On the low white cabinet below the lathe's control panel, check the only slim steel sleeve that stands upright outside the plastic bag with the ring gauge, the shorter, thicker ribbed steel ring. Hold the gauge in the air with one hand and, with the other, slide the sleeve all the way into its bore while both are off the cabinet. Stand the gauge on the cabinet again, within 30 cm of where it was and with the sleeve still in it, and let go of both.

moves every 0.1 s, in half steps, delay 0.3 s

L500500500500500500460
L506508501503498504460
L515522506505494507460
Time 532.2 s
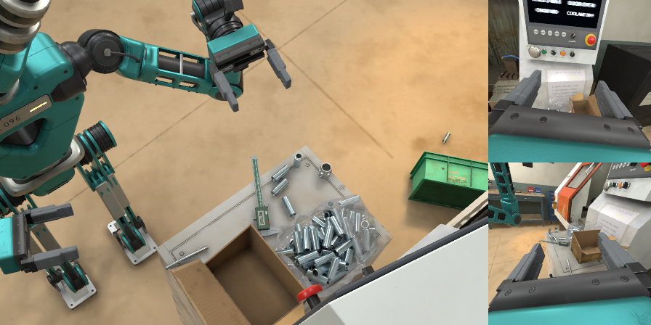C562 R429742342595507530530472409094e338800334 L515699390545507411411510456094e497768450

L525542509509488512464
L534558512513482518500
L541568513515480522500
L544572515517478523500
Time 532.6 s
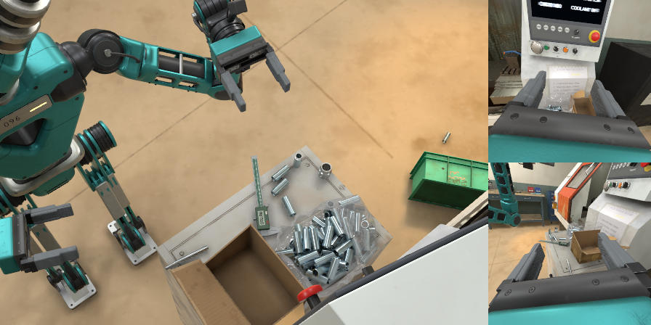C562 R429742342595507530530472409094e338800334 L518703391547511413412508453075e497769450

L544572515517478523500
L543574517518478526500e490512513
L543574517518478526500e491504525
L541574516517478523500e492496544
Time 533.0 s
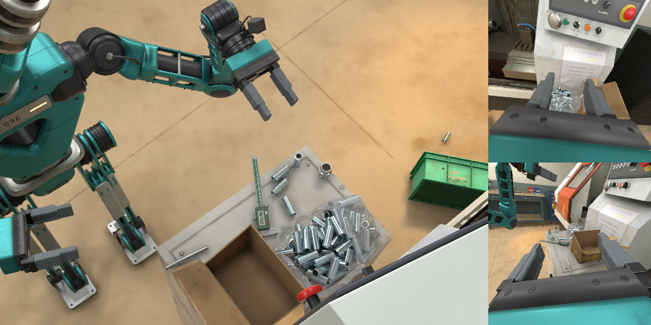C562 R429742342595507530531472409094e338800334 L527718394557530423420500440052e494772455

L540572518517478523500
L540572518517478523500e497492526
L540572518517480523500e497482535
L539572520516480525500e500478530
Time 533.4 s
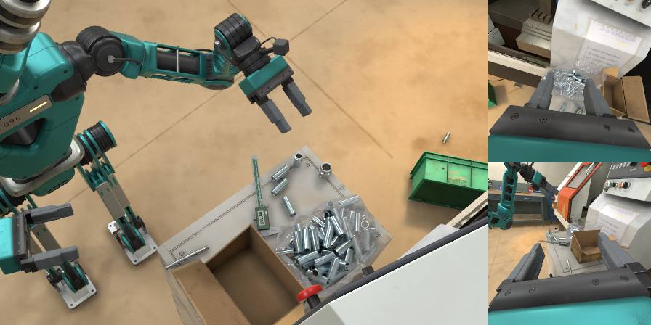C562 R429742342595507530531473409094e338800334 L536734398561550438431494427052e492774461

L538570519516478525500e505482516
L537570516517478523500e508474518
L537570516517478523500e510466519
L537570516517478523500e511476501
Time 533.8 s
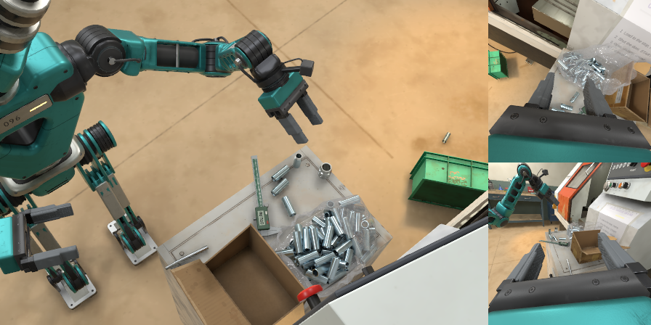C562 R429742342595507530530472409094e338800334 L545751402558568455445492417052e491771467

L536570513517478523500e512490482
L534572510517480523500e515490476
L534574505513482521500e514484483
L535572503510486515500e511492481
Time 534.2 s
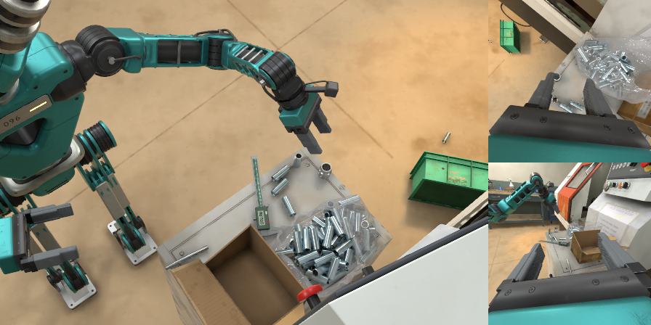C562 R429742342595507530530472409094e338800334 L554766406550583475462495408052e493765470

L531564501507492508500
L524552497503496504500
L515530497
hold
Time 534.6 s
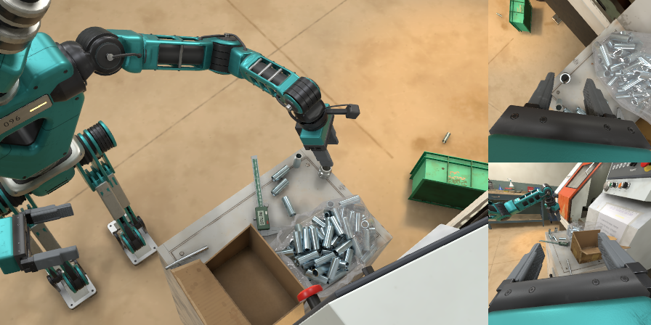C562 R429742342595507530530472409094e338800334 L561783407540591489474500403052e496763465

L501502498
hold
hold
L497510501
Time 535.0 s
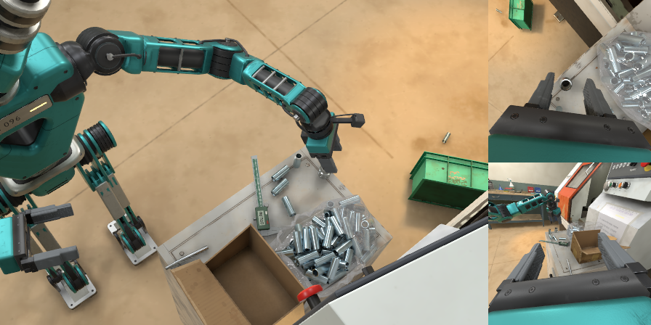C562 R429742342595507530530472409094e338800334 L564788407539591490475500403052e496765463

L494528503
L493544505
L494552506
L496546503
L499534502
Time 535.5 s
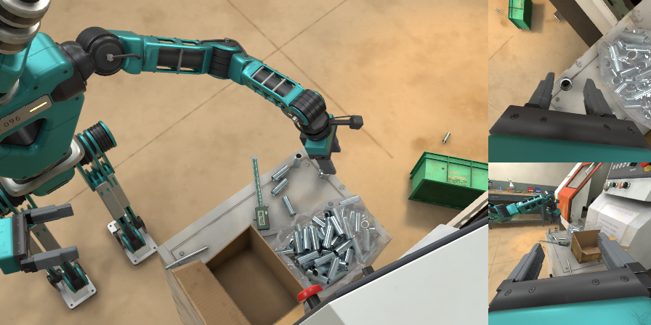C562 R429742342595507530530472409094e338800334 L564791407539591490475500403052e495766464

L500520500
hold
hold
L499500502500500500460
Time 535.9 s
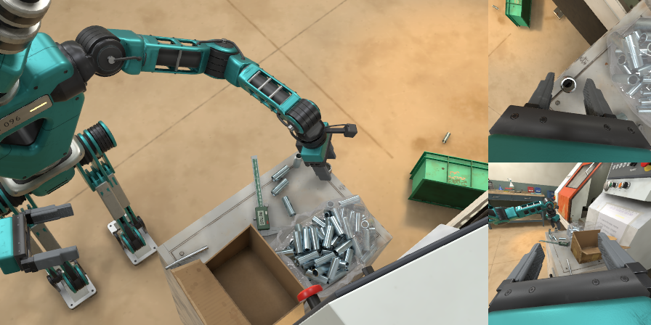C562 R429742342595507530531473409094e338800334 L563801408539591490475500403052e493769466

L499500502500500500460
L500500500500500500460
L501498498500500500460
L500500500500500500464
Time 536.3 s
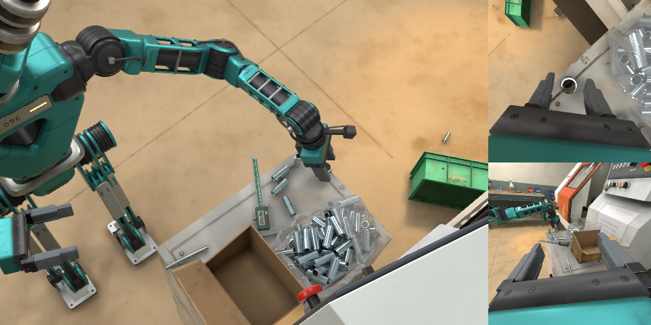C562 R429742342595507530530472409094e338800334 L563802408539591490475500403050e493769466

L500500500
hold
hold
hold
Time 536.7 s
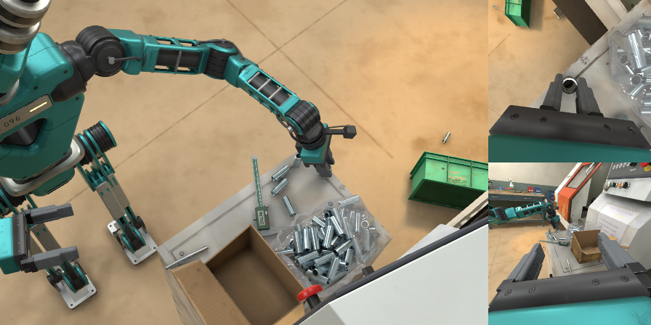C562 R429742342595507530530472409094e338800334 L563802408540591490475500403026e493769466

hold
R517508507502500501462 L500486500
R539518517504500500500 L500468500
R558528528507498499500 L497446498500504500500
R575538535509498500500 L490430492500508500500e512480495
R583544539511498501500 L476424485500516500500e510482494
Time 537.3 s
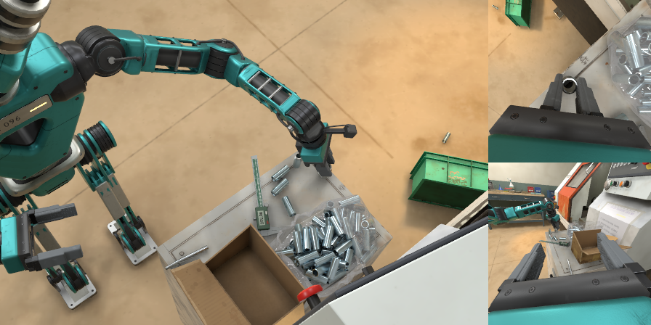C562 R432743343595507530531474409087e339800334 L563800408539591490475500403026e493769466

R587544541511498501500 L463428477500522500500
R588544540511498501500 L449438469500526500500
R588544540511498501500 L437450461500526500500
R588544540511498501500e550506546 L430458457500526500500e508486498
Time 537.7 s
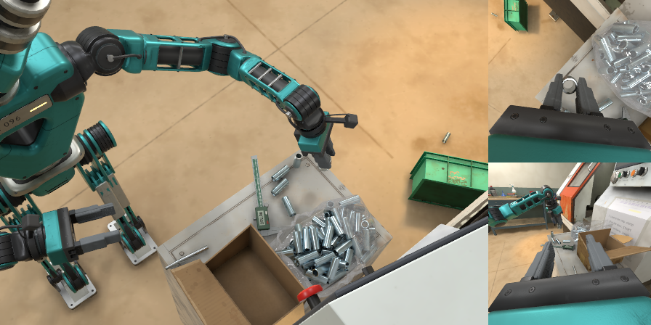C562 R449752351595505532532480407056e348803342 L559785405538591486466500406026e495765465

R590546541512498500500 L428462457499528502500e508478502
R590544541512498500500 L428464457499528502500e511470501
R590542541511498501500e546488507 L429464456499526502500e513466498
R591536539511498501500e549478482 L428464457500526500500e515464494
